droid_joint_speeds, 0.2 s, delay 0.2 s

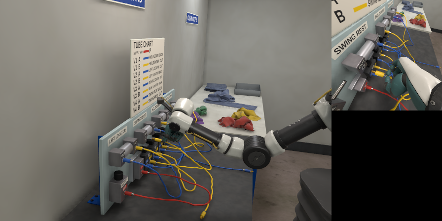R joints 43 12 70 -23 -93 102, 612 -425 1039, 48 4 -88, -22 -96 -17, 0, tips 15 44 106, 18 59 109, 7 45 63, -10 43 56, -22 42 51. Torso joints 425. Base. Camera 500 759 1510, 8 -96 -26, -99 -10 3

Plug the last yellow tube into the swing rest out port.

[0.00, 0.01, 0.00, 0.06, 0.00, 0.01, 1.00, 0.000, 0.000, 0.000, 0.000, 0.000, 0.000, 0.000, 0.000, 0.000, 0.000, 0.000, 0.000, 0.000, 0.000, 0.000, 0.000, 0.000, 0.000, 0.00]
